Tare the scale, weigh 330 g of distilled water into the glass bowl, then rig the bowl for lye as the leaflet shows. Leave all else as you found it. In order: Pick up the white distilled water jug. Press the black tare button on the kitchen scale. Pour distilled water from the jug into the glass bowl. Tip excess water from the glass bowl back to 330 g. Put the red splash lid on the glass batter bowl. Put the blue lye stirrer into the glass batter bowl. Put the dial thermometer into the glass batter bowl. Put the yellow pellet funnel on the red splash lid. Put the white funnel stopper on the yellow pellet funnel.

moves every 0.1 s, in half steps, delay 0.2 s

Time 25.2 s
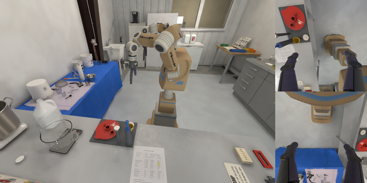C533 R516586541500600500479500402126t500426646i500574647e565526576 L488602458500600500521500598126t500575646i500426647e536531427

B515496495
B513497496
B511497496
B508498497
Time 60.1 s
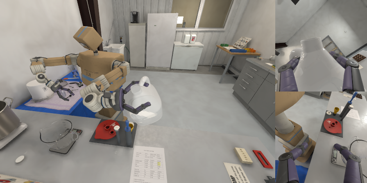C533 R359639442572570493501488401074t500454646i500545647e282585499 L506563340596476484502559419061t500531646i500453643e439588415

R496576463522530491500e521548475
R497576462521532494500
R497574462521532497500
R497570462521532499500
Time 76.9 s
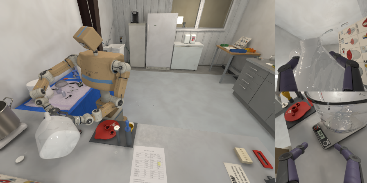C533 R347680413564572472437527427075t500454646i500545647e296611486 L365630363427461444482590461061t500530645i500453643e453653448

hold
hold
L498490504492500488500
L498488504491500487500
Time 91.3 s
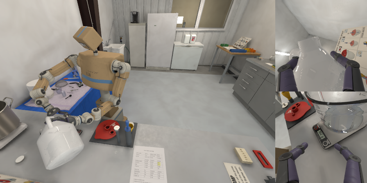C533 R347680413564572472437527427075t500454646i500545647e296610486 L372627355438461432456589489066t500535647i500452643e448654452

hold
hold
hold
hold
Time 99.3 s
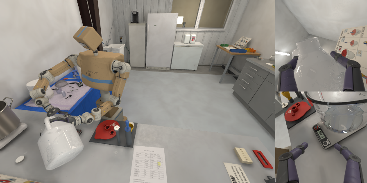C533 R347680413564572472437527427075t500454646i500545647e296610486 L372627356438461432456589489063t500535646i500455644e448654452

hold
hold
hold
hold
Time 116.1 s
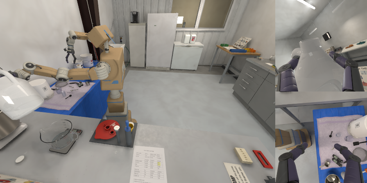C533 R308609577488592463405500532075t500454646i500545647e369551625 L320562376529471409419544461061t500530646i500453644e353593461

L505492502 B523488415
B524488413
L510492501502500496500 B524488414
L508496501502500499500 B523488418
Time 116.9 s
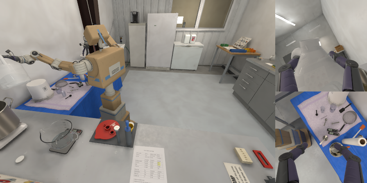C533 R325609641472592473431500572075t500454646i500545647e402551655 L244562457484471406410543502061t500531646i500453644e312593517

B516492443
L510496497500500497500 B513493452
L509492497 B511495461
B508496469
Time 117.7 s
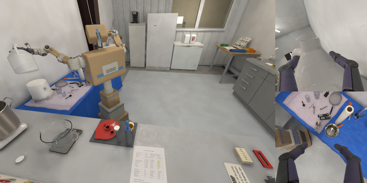C533 R350609673466592482454500589075t500454646i500545647e427551665 L221561518459471414414543527061t500531646i500453644e302593557

L505496494
L505492498
L507490499497500494500
hold
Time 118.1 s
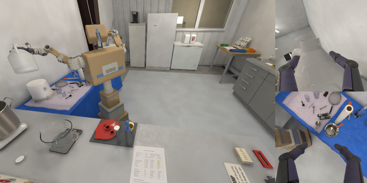C533 R350609672466592482454500589075t500454646i500545647e427551665 L220561519458471414414543528061t500530646i500453644e302593558

hold
hold
hold
L505494498498500495500
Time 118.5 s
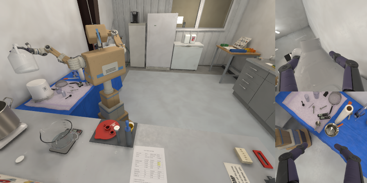C533 R350609673466592482454500589075t500454646i500545647e427551665 L220561519458471414414544527061t500530646i500453644e302593557

L509494496497498496500
L511500488499494497500
L515512481497486496500
L518526474496476495500
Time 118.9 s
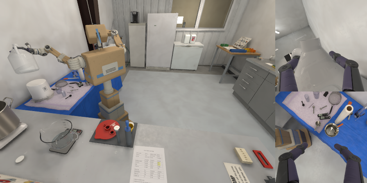C533 R350609673466592482454500589075t500454646i500545647e427551665 L220561519458471414414544527061t500530646i500453644e302593557

L524540467497468496500
L529548461500464496500
L538554454500462496500
L545560449498462495500
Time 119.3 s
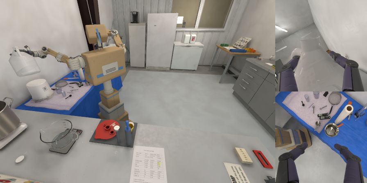C533 R350609673466592482454500589075t500454646i500545647e427551665 L223568514472470409411544513061t500530646i500453644e299589554

L552566448500462500500
L557568444500464500500
L553554446499468497500
L536528465
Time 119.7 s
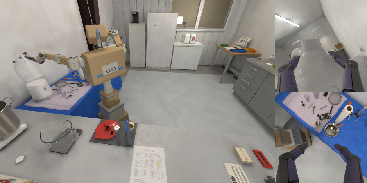C533 R350609673466592482454500589075t500454646i500545647e427551665 L231582504497470405411543490061t500530646i500453644e296592550

L518506487
hold
hold
hold
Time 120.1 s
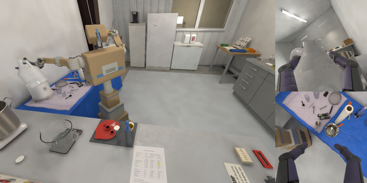C533 R350609672466592482454500589075t500454646i500545647e427551665 L237590497510470405413543477062t500530646i500451644e296597549

hold
hold
L507490499502500496500
hold
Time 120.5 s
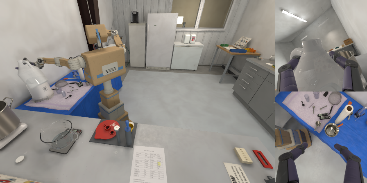C533 R350609673466592482454500589075t500454646i500545647e427551665 L237591497510470405413543477062t500530646i500452644e295597549

hold
L507496499500500500500
hold
L507494499
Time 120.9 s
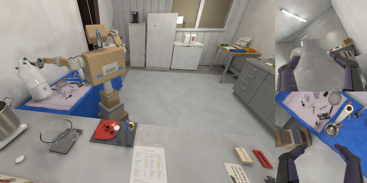C533 R350609673466592482454500589075t500454646i500545647e427551665 L237591497510470405413543477062t500530646i500452644e295597549

hold
hold
L514500491502496496500
L524512481501490494500
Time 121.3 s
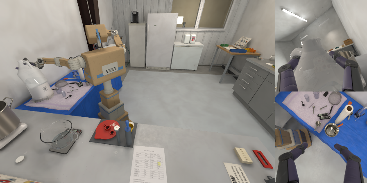C533 R350609673466592482454500589075t500454646i500545647e427551665 L237591498511470405412541477062t500530646i500452644e295597548

L537528463503484490500
L547540453504480488500
L554548449502476492500
L556548450501476494500
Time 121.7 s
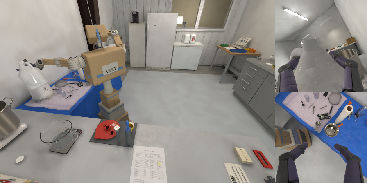C533 R350609673466592482454500589075t500454646i500545647e427551665 L240595494516470406414543472062t500530646i500452644e295599548

L557548447502478496500
L558548445502480496500
L557546447502480496500
L556546448502482496500
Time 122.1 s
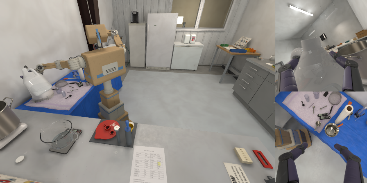C533 R350609673466592482454500589075t500454646i500545647e427551665 L251607484531470410421544458062t500530646i500452644e296606547

L556544446505482496500
L557542442505482496500
L558540440504482497500
L557538442502484496500
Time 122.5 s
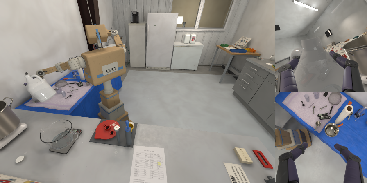C533 R350609673466592482454500589075t500454646i500545647e427551665 L262618473542470414427544448062t500530646i500452644e295612544

L558538440502486496500
L558534438504486497500
L556528432505486498500
L555522430505484498500
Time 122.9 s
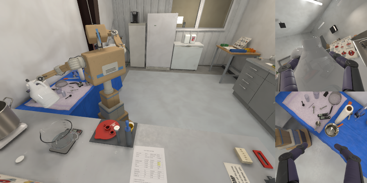C533 R350609673466592482454500589075t500454646i500545647e427551665 L273627461552469420433544440062t500530646i500452644e295617538

L554510427505484498500
L554502422505484498500
L553494421505482498500
L548490421507482499500
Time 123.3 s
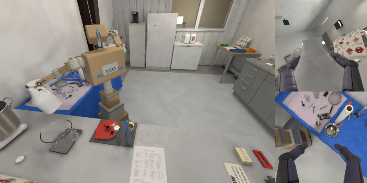C533 R350609673466592482454500589075t500454646i500545647e427551665 L284634446560471426440544433062t500530646i500452644e293621529

L540494419506486501500
L532500422504488500500
L519504438
L511506458505498498500
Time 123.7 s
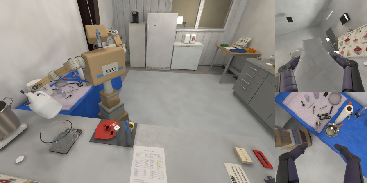C533 R350609673466592482454500589075t500454646i500545647e427551665 L293634430570472434448544427062t500530646i500452644e290622516

L503502481
hold
hold
hold
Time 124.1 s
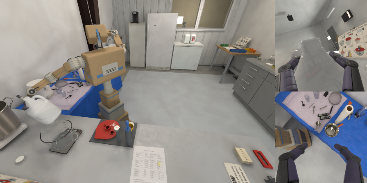C533 R350609672466592482454500589075t500454646i500545647e427551665 L296636420572473436450544425062t500530646i500452644e289622505

L505494498t500510500i500503504
Lt500521500i500507506
Lt500513501i500509505
Lt500510501i500501504
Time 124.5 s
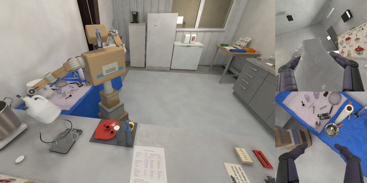C533 R350609673466592482454500589075t500454646i500545647e427551665 L295636420572473436450544426063t500533646i500454645e289622505

Li500491501
Lt500502502i500479497
Lt500499502i500482495
Lt500498503i500486494
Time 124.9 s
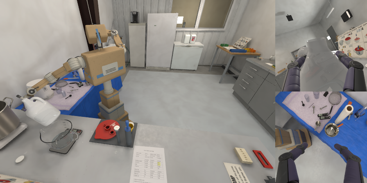C533 R350609673466592482454500589075t500454646i500545647e427551665 L295636420572473435450545426069t500550647i500465650e289622505

Lt500500502i500486493
hold
hold
hold
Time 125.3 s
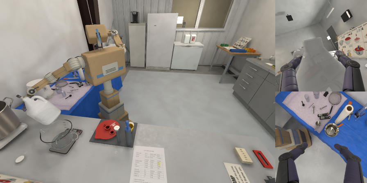C533 R350609673466592482454500589075t500454646i500545647e427551665 L295636420572473435450544426078t500550650i500455644e289622506

L501496498504502502500t500514498i500502505
L498502495504504505500i500512507
L490510493504506509500t500512498i500512506
L494508495503504506500t500510497i500511505
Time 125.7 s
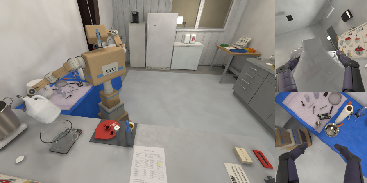C533 R350609673466592482454500589075t500454646i500545647e427551665 L295637420572474435449544426086t500554650i500452643e289622505

Lt500509498i500498504
L504492500t500507498i500482501
L506496501500500500500t500504499i500477497
Lt500503499i500484495
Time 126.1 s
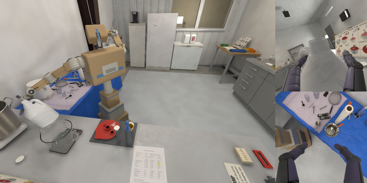C533 R350609672466592482454500589075t500454646i500545647e427551665 L293639419571478433445541427086t500572647i500469650e289621504

L504494500i500488494
Lt500503499i500488493
Lt500501500i500485493
Lt500501500i500481496
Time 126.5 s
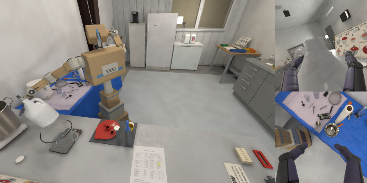C533 R350609673466592482454500589075t500454646i500545647e427551665 L294640419571477434445540427101t500577645i500459646e289622504

L504494500i500483500
Lt500499500i500496504
Li500509506
L503494499504500500500t500498501i500512507
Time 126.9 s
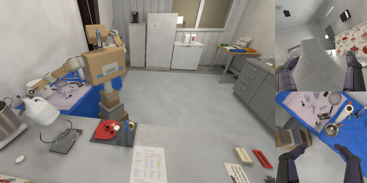C533 R350609673466592482454500589075t500454646i500545647e427551665 L293640419571477434445540427115t500579645i500447642e289622504

L498500499503502504500i500513506
L496506498503506508500i500506504
L503514499501508516500i500493501
L516518504499508524500t500502499i500482496
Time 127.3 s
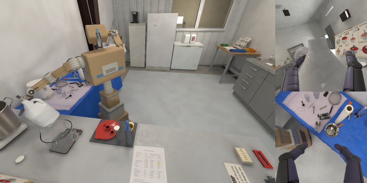C533 R350609673466592482454500589075t500454646i500545647e427551665 L293640419571478433444539427096t500577646i500464650e289621504

L535514511495504527500t500504498i500487494
L548510521492502528500t500502499i500488494
L553506523490500528500i500488493
L555506524490500528500t500499501i500486494
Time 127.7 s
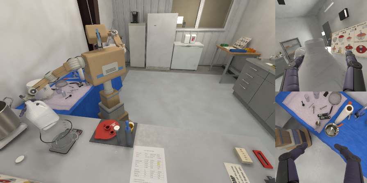C533 R350609673466592482454500589075t500454646i500545647e427551665 L296645420571488430435528429105t500579645i500458648e289621509

L557506525490500528500t500498501i500487497
L554504526492500528500i500493502
L544500523491500529500t500498500i500507506
L534498518490500528500t500498500i500512507
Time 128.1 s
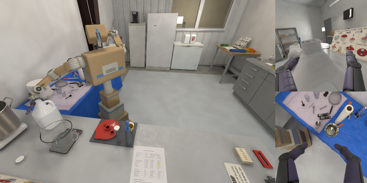C533 R350609672466592482454500589075t500454646i500545647e427551665 L306647424572497431431507428117t500579645i500445642e289619519

L522494509490500528500i500512507
L518492505491498525500i500516504
L512492502492500519500i500514501
L509494500495500513500i500510497
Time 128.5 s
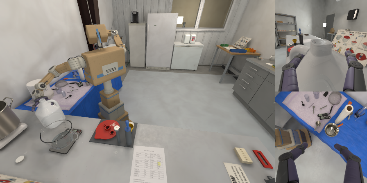C533 R350609673466592482454500589075t500454646i500545647e427551665 L313648428572506430432487428105t500576646i500454649e289614526

L504496500i500495495
Lt500501500i500488494
Li500488494
Lt500502499i500483494
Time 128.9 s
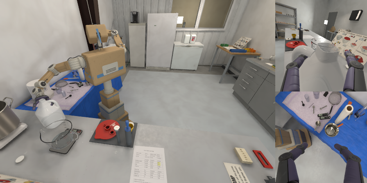C533 R351609673466592482454500589075t500454646i500545647e427551665 L315647428571511431434477429095t500575646i500464648e288611527

Li500478496
Lt500501500i500478499
Li500491502
Li500504506
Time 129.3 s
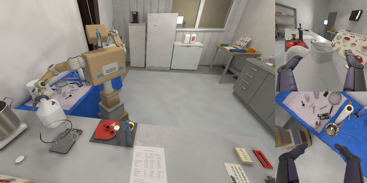C533 R350609673466592482454500589075t500454646i500545647e427551665 L314647428571511431434478429110t500577645i500451642e288611527

Lt500499500i500512507
L504500502t500498500i500515506
L501500503i500516504
L497500510
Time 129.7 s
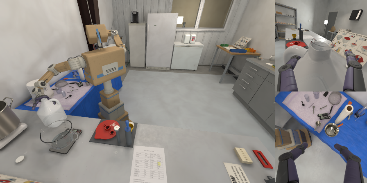C533 R350609673466592482454500589075t500454646i500545647e427551665 L314647429571511431434478428116t500577645i500445647e288611527

L495498518i500511502
L494498524i500509502
L491498529i500506501
L488498532
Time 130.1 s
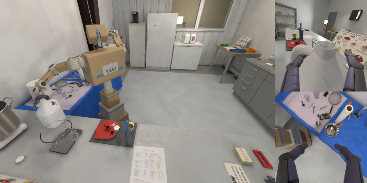C533 R351609673466592482454500589075t500454646i500545647e427551665 L314647430571511430434478429101t500576645i500458651e288611529

L484498535t500501500i500503500
L487498529
L493498521t500501500
Lt500501500
